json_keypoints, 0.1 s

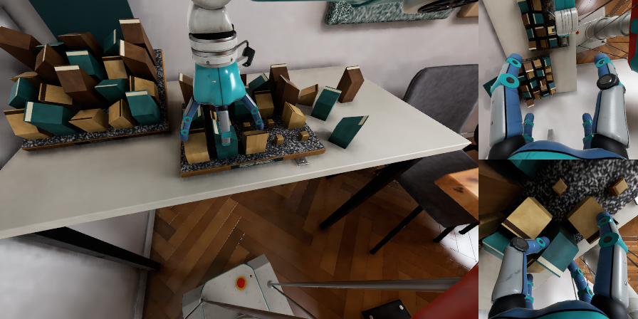R 388 -96 76, 1 -1 -100, -98 18 -1, 40, tips 0 -27 123, 75 0 122, 0 27 122, -76 0 122. L 448 14 516, 0 0 -100, -89 -45 0, 126, tips 0 73 123, 73 0 123, 0 -73 123, -73 0 123. Base. Head -23 50. Camera 147 -30 282, 59 -25 -77, -39 -92 0
{"right": {"points": [386.8, -95.2, 196.3, 417.1, -101.5, 76.5, 358.0, -90.4, 76.1], "thumb": [0.0, -26.9, 122.7], "index": [75.3, 0.0, 121.9], "middle": [0.0, 26.7, 122.5], "ring": [-75.6, 0.0, 122.2]}, "left": {"points": [448.1, 14.3, 635.6, 383.1, -18.8, 515.6, 513.4, 47.1, 515.7], "thumb": [0.0, 72.7, 123.1], "index": [72.8, 0.0, 123.1], "middle": [0.0, -72.8, 123.1], "ring": [-72.8, 0.0, 123.1]}, "base": [0.0, 0.0, 0.000], "head": [-0.397, 0.871]}

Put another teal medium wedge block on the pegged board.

{"right": {"points": [386.7, -96.0, 202.9, 419.0, -102.6, 83.2, 356.1, -90.9, 82.6], "thumb": [0.0, -29.3, 122.6], "index": [75.2, 0.0, 121.7], "middle": [0.0, 29.7, 122.5], "ring": [-76.1, 0.0, 121.7]}, "left": {"points": [448.6, 14.3, 635.6, 383.5, -18.9, 515.6, 513.7, 47.3, 515.6]}, "head": [-0.396, 0.870]}
